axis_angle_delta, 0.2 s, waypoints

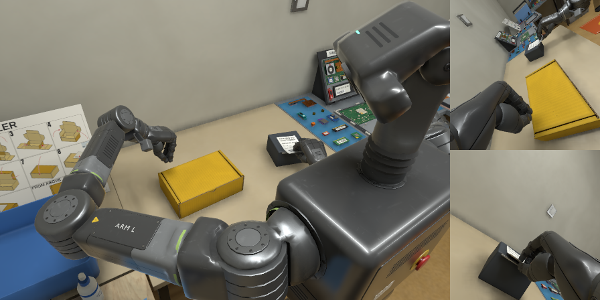R 404 -296 870, 71 -24 -66, 63 -20 75, 0, tips 15 41 124, 21 55 125, 4 54 124, -13 51 122, -27 53 109. L 543 131 933, 2 -10 -99, -15 98 -10, 0, tips 14 -39 124, 21 -48 125, 4 -49 125, -12 -51 122, -28 -53 109. Base. Camera -134 380 1566, 63 -43 -65, -54 -84 2

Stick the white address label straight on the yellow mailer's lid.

right position: -0.7 0.6 2.3; rotation: 0.31 -0.04 0.95 0.5; gripper: 0.0; thumb: 0.0 0.5 -0.2; index: 0.0 -0.2 -0.1; middle: 0.0 -0.1 0.0; ring: 0.0 -0.1 0.0; little: 0.0 0.1 0.0
left position: -0.1 0.0 0.1; rotation: 0.03 -1.00 0.03 0.1; gripper: 0.0; thumb: 0.1 -0.3 -0.1; index: 0.0 -0.1 0.0; middle: 0.0 0.0 0.0; ring: 0.0 0.1 0.0; little: 0.0 -0.1 0.0
base: 0.0 0.0 0.0
